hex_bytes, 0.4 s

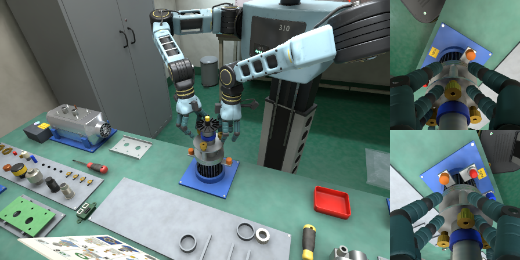R -40 499 642, 13 98 -17, 81 -1 58, 31, tips 19 -24 131, 19 24 131, -19 32 132, -19 -23 131. L 75 496 606, -8 100 -1, 10 0 -100, 32, tips 19 24 131, 19 -24 131, -19 -24 131, -19 24 131. Base. Camera 693, -5 61 79, 100 8 0

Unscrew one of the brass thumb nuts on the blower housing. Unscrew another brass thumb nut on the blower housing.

7F58DD7D781C9667F0B7F8008008008008008008007EF7FA8007F08077EA7E98037F9804800B5A800800800800800800800800800800800800800800800
